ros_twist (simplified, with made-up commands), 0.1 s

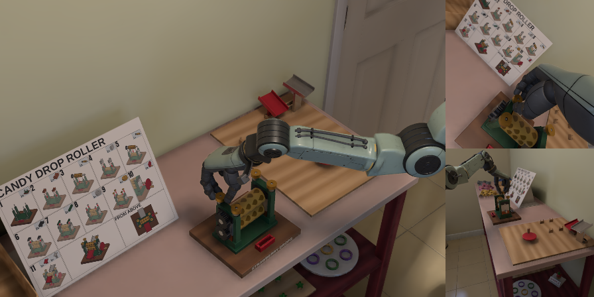R 604 438 171, 0 1 -100, 99 11 0, 15, tips 17 39 148, 31 75 150, 8 73 150, -14 52 68. Base. Camera -197 1321 1358, 51 -56 -66, -74 -67 0

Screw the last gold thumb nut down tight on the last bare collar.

twist: {linear: {x: -0.001, y: 0.012, z: 0.001}, angular: {x: 0.01, y: 0.00, z: -0.74}}
gripper: {position: 0.000}
thumb: {thumb_x: 0.000, thumb_y: 0.000, thumb_z: 0.000}
index: {index_x: 0.000, index_y: 0.000, index_z: 0.000}
middle: {middle_x: 0.000, middle_y: 0.000, middle_z: 0.000}
ring: {ring_x: 0.000, ring_y: 0.000, ring_z: 0.000}
cmd_vel: {linear: {x: 0.000, y: 0.000}, angular: {z: 0.00}}
